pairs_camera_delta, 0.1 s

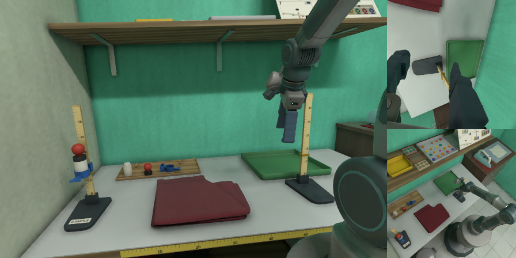R 306 -11 690, 7 79 61, 16 -61 77, 80. Base. Camera 1196, -4 -98 -21

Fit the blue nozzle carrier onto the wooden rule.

position x=-37 y=+3 z=+13 rotation rx=-1.2 ry=-12.5 rz=-13.0 | base forward=+0 left=+0 turn_left=+0.0
